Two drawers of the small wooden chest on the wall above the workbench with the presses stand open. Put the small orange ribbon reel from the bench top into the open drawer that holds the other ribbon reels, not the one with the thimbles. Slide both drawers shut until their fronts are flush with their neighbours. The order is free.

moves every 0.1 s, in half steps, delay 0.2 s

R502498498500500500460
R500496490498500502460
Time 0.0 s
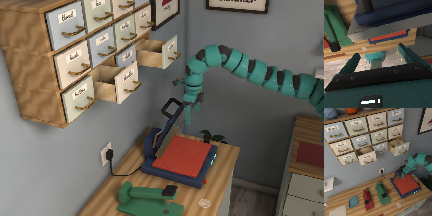C531 R528691550500600500538500593110e582633546

R495494478495498503460
R489492459487496507500
R483490438479494509460
R476488419474492512476
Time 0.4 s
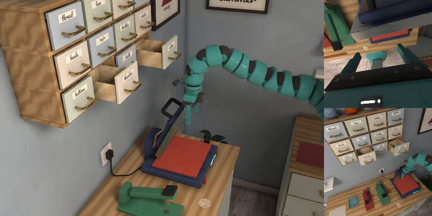C531 R527690548498600497537504593093e582634546

R471484404472490512500
R463484395473488516500
R455484395476486520500
R443492406480484523500
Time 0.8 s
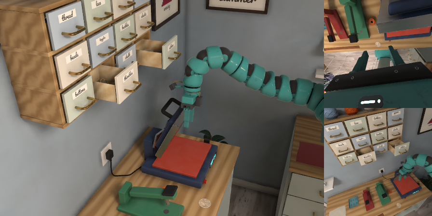C531 R521687528490597476529526592058e580638545

R430506423489484527500
R431516447498486529500
R442522470504490526500
R452522484507492525500
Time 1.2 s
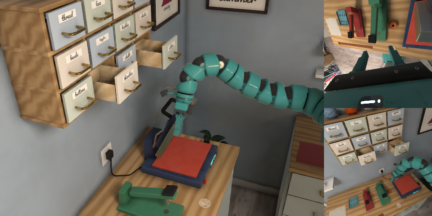C531 R509687514478592466514537592058e576643540

R457524489509494523500e474592446
R461530492509496521500e473600434
R467538499510498518500e479588431
R471540500510498516500e484572436
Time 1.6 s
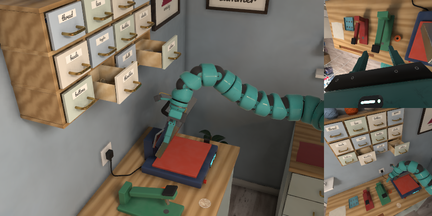C531 R498693510465588469503534594058e571657530

R476538501511498514500e487558439
R480542502514500515500e491558428
R487548505514502515500e497562419
R491554506514504515500e498564416
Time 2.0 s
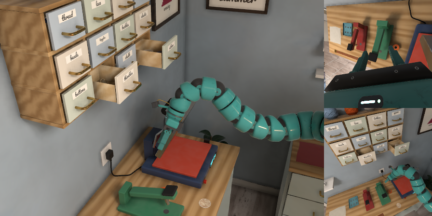C531 R493700511457586474498528596058e569668520

R495558507516504515500e498566416
R506566509517506513500e508570412
R514576509519508512500
R524586509519510512500
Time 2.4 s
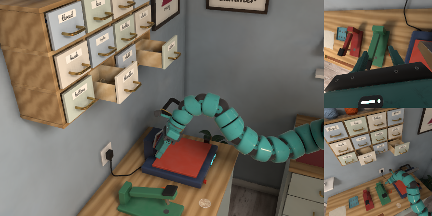C531 R491711513447583482497520598058e569681503

R535592511519514510500
R544596507516516509500
R550596504516516509500e554598437
R549594500514518507500
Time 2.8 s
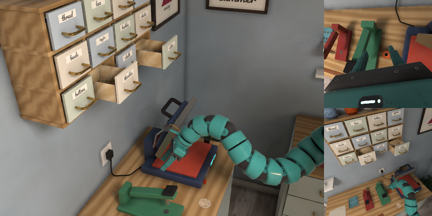C531 R497729515439579496504509600058e574696486

R540586495511520506500
R530568496507518505500
R517546494505514505500
R506520499
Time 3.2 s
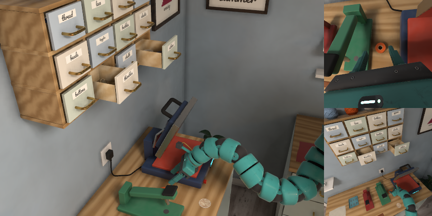C531 R506749515435576510517501598058e587716473

R503510497502504502500
hold
hold
hold
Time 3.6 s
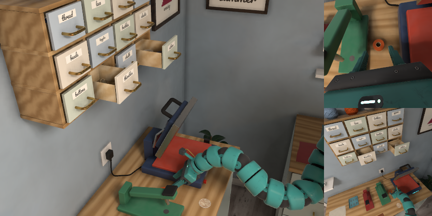C531 R507752515434574514521500598058e590718471

hold
hold
R501498496
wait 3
R494508499
R484518501
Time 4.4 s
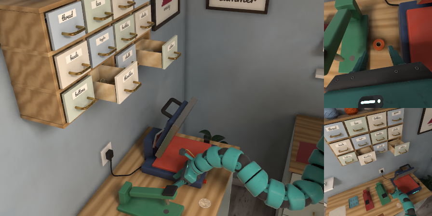C531 R507752515434574514522500598058e590718470

R472534504
R465542508
R465542508500500500500
R469534507
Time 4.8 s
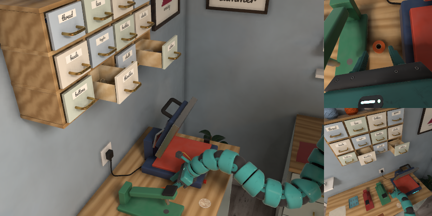C531 R503757516435574514521500598058e588720472

R476524503
R484516503
hold
hold
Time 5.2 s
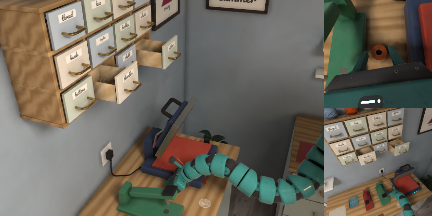C531 R496765517435575514522500598058e585723478

R500496500
R500498498500500500476
hold
hold
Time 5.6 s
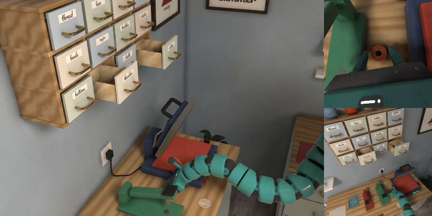C531 R496765518435574514522500598058e585724479

hold
hold
hold
hold
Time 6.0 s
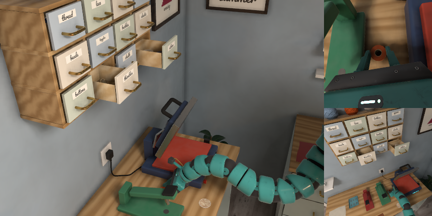C531 R496765517435574514522500598043e585724479

hold
hold
hold
R500496498
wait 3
R502494498
R502484498e498482498
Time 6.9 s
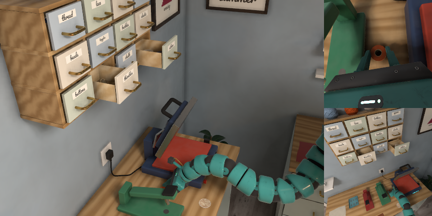C531 R496765518435575514522500598043e585723479

R500470498e498468500
R500456498e498458500
R501446496e498456500
R501448496e498454500
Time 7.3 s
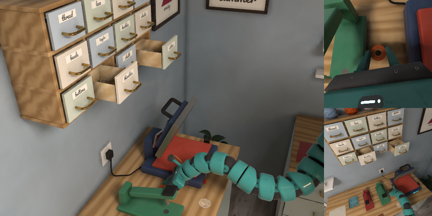C531 R495761518435574514522500598043e585720479

R502454498e498454500
R502458500e498458502
R502458498e500460502
R499454496e498458502
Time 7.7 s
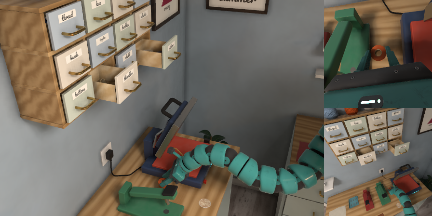C531 R496750518435575514522500598043e584708479

R499454496e498456500
R502458498e498458500
R502462498e500462502
R502462498e501462504
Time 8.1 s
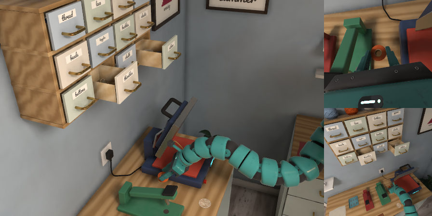C531 R495741517435574514522500598043e584699479

R502470498e501466504
R502484498
hold
hold
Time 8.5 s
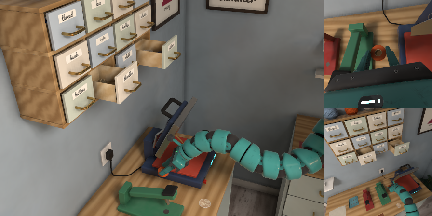C531 R495735517435575514522500598043e585694479

hold
hold
R503484497
R503468497
R505442497502502502500
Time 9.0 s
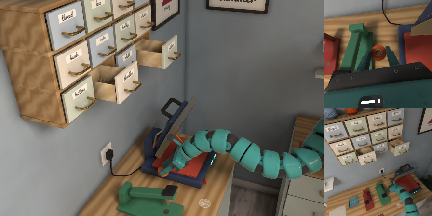C531 R495735517435575514522500598043e585693479

R507420496503504503500
R510402498503506503500
R512392499502506502500
R512390497503506503500
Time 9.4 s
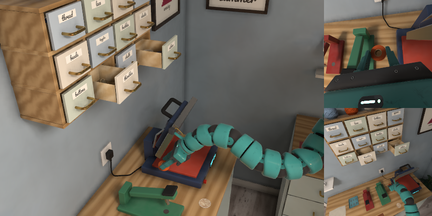C531 R497722517434573516523500597043e584686475

R512390499501506504500
R513388501501506504500e483440485
R515388501503506503500e482436483
R516390499503506505500e483442485
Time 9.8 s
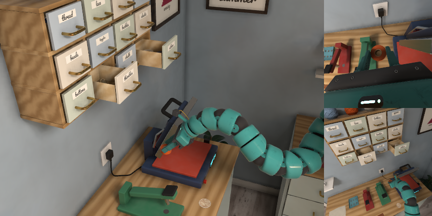C531 R499699518432571519527500596043e580675471

R516386501504506507500
R516390501504506507500
R517386502504506507500e484422481
R519388502504506507500
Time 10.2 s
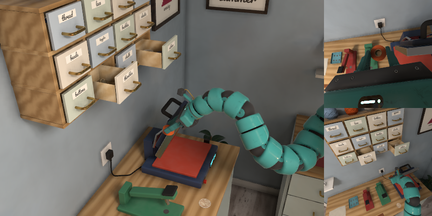C531 R502679518430568522530499595043e578666468

R521386502504506509500
R521390504504506509500
R520388508504506511500
R521388512504504511500
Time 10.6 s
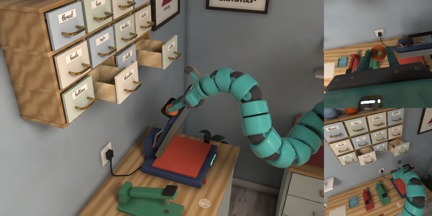C531 R506656519427563527534499594043e574651465

R521386514505504513500e516398480
R520388518505504513500e517402484
R521376522507504515500e509410502
R521380530507504515500e496428528
